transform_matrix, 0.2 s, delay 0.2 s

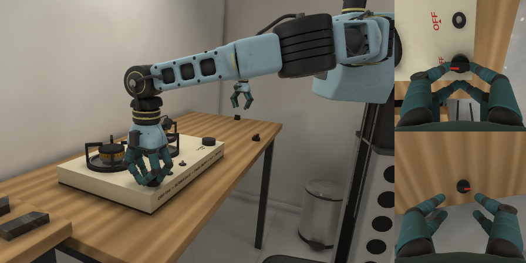R 390 -600 77, 0 0 -100, 92 -40 0, 51, tips 18 -34 131, 19 33 131, -19 33 131, -19 -33 131. L 528 418 80, 1 -2 -100, -96 28 -1, 25, tips 19 20 130, 19 -21 131, -19 -5 126, -19 5 126. Base. Camera 297 956 361, 21 -94 -28, -97 -22 3
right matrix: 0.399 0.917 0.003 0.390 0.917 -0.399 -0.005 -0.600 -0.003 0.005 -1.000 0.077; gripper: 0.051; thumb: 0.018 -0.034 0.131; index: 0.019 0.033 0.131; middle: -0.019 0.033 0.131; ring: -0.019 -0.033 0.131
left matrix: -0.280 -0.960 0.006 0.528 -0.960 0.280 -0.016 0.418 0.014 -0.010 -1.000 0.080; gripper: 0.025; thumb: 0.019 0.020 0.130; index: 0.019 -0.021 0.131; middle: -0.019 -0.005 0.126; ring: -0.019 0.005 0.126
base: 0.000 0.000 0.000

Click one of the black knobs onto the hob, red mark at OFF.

right matrix: 0.399 0.917 0.001 0.392 0.917 -0.399 -0.005 -0.599 -0.004 0.003 -1.000 0.077
left matrix: -0.280 -0.960 0.002 0.528 -0.960 0.280 -0.005 0.418 0.004 -0.004 -1.000 0.083; gripper: 0.010; thumb: 0.019 -0.008 0.117; index: 0.019 0.021 0.105; middle: -0.019 0.018 0.110; ring: -0.019 -0.019 0.109
